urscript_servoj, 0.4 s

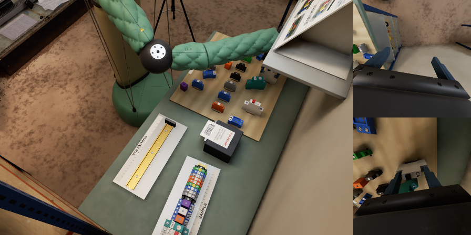R joints 64 6 -79 75 -118 90 -43, 801 184 70, 0 0 -100, 95 32 0, 59. L joints 6 106 -25 129 91 -66 35, 499 548 253, 0 0 -100, 0 100 0, 110. Torso joints 866. Base. Camera 1075 -625 953, -37 34 -86, 67 74 0
servoj([1.1101, 0.1070, -1.3800, 1.3065, -2.0574, 1.5683, -0.7430]) # right
rq_move(118) # right
servoj([0.1007, 1.8489, -0.4277, 2.2460, 1.5905, -1.1458, 0.6023]) # left
rq_move(0) # left
set_torso([0.866])
set_base([0.000, 0.000, 0.0000])

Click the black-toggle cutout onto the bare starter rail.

servoj([1.1105, 0.1068, -1.3802, 1.3055, -2.0566, 1.5693, -0.7437]) # right
rq_move(172) # right
set_base([0.000, 0.000, -0.0002])
